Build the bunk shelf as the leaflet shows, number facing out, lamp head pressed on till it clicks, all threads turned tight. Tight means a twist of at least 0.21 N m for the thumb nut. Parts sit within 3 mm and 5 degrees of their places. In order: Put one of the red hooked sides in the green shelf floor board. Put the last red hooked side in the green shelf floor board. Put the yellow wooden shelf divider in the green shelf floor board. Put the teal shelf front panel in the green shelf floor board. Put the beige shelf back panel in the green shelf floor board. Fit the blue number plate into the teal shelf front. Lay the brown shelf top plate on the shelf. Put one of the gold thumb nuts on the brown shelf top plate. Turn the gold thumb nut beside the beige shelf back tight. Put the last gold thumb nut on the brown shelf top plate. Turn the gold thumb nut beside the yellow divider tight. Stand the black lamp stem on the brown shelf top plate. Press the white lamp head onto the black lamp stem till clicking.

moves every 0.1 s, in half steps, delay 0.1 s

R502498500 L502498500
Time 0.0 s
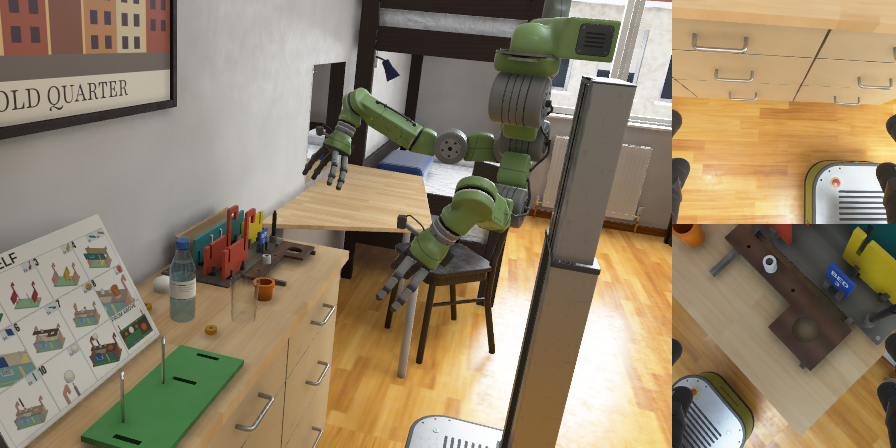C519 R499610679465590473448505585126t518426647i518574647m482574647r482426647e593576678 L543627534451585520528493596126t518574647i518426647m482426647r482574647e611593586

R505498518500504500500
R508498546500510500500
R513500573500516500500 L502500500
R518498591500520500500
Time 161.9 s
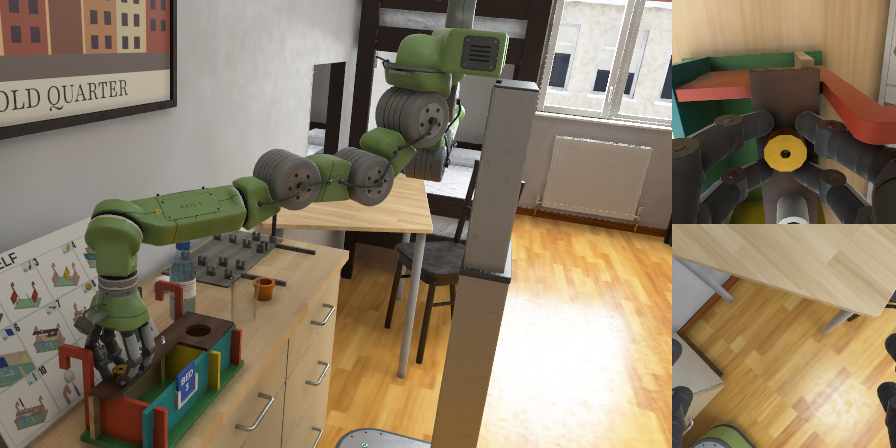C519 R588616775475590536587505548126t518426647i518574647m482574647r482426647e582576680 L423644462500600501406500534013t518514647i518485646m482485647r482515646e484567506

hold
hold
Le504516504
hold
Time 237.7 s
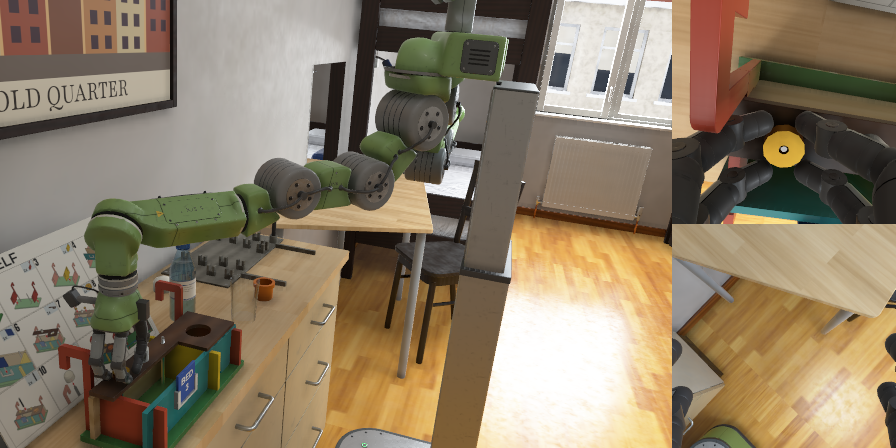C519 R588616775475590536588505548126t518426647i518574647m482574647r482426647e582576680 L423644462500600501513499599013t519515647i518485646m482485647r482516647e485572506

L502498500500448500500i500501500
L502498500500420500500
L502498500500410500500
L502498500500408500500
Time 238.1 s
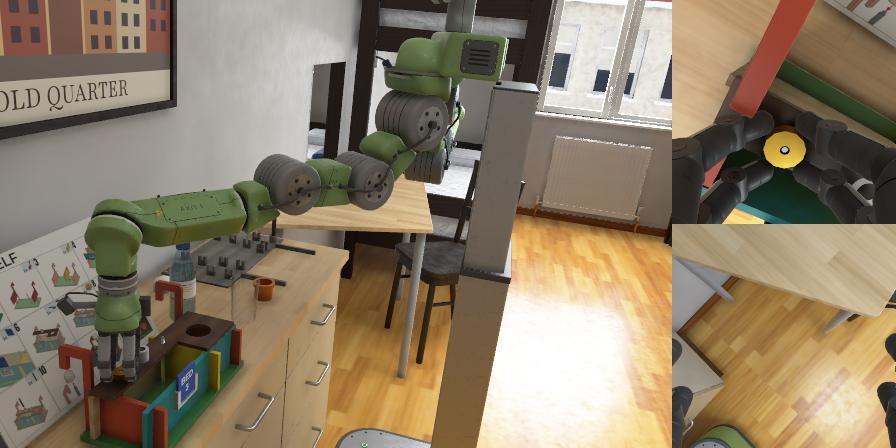C519 R588616775475590536587505548126t518426647i518574647m482574647r482426647e582576680 L423644462500600501464499593013t519515647i518486646m482485647r482515647e484569506

L502500500500408500500
L502498500500408498500
L502498500502408498500
L502500502500424500500
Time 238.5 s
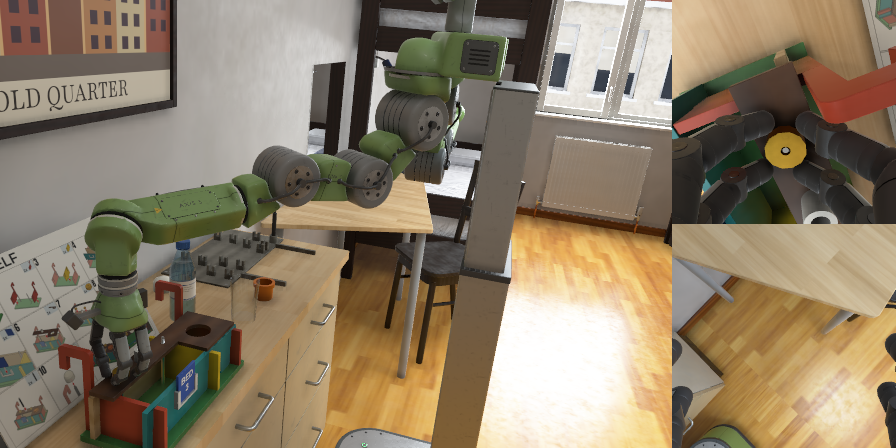C519 R588616775475590536587505548126t518426647i518574647m482574647r482426647e582576680 L423644462500600501418499557013t519515647i518486646m482485647r482514647e484566506

L502500500500460500500
L502498500
hold
Le510556508
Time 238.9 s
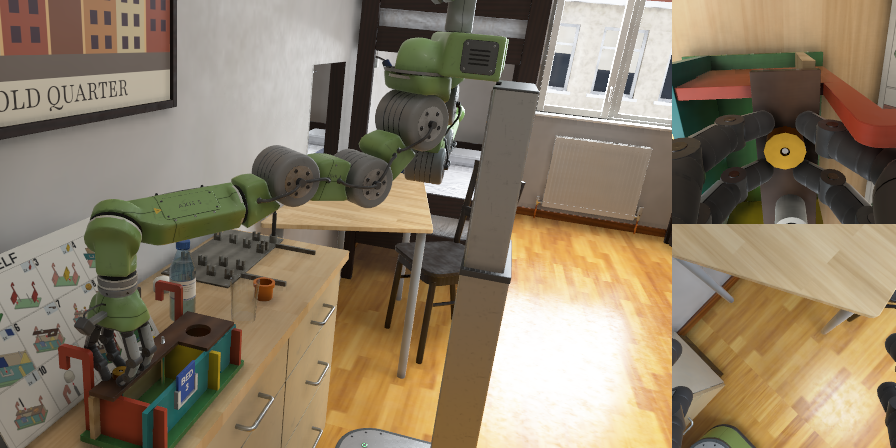C519 R588616775475590536587505548126t518426647i518574647m482574647r482426647e582576680 L423644462500600501406499534013t519515647i518486646m482485647r482514647e484566505

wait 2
Lt500495500i500505500m500506500r500495500
hold
Lt500495500i500505500m500506500r500495500
Lt500495500i500505500m500506500r500494500
Lt500495500i500505500m500506500r500494500
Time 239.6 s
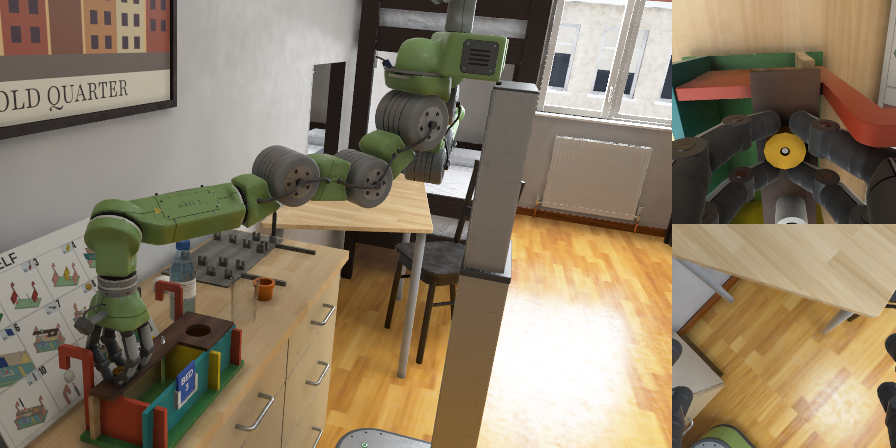C519 R588616775475590536587505548126t518426647i518574647m482574647r482426647e582576680 L423644462500600501406499534004t519510647i518490647m482490647r482510647e484566505

Lt500499500i500501500m500503499r500498499
Lt500493497i500509496m500510495r500490495
Lt500488494i500517492m500518491r500483491
Lt500484492i500522489m500523488r500477489
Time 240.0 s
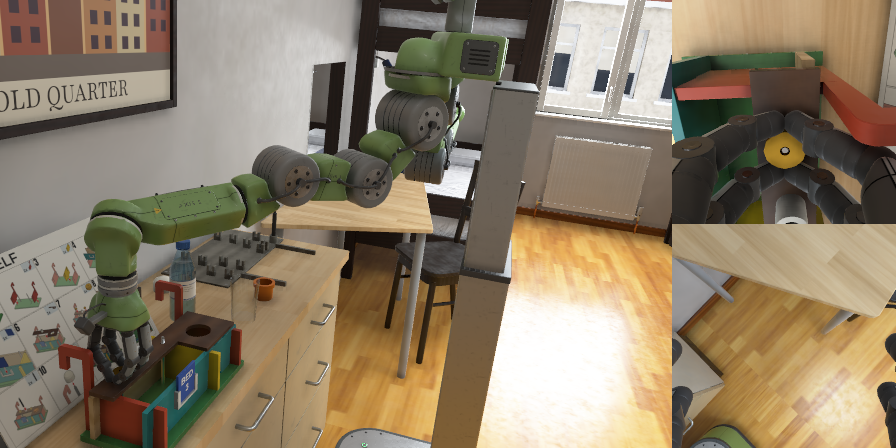C519 R588616775475590536588505548126t518426647i518574647m482574647r482426647e582576680 L423644462500600501406499534000t519506647i518494646m482495647r482507646e484566505

Lt499490495i500515492m500515492r500484492
L502496500500506502500i500513493r500485493
L500498500500520502500
L500498500500546500500
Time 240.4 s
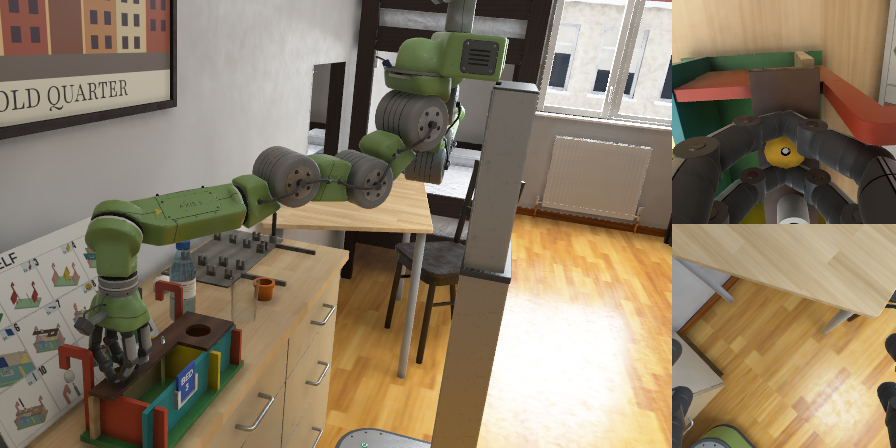C519 R587616775475590536587505548126t518426647i518574647m482574647r482426647e582576680 L423644462499600501407499537000t519502645i518497645m482498645r482504646e484566506

L502498500498580500500t499491496i500515493m500515493r500484492
L502498500498602502500t499492496i500514493m500513493r500485492
L502498500500608502500i500515492m500515492r500484491
L502498500500610502500t499490495i500518490m500517490r500481490
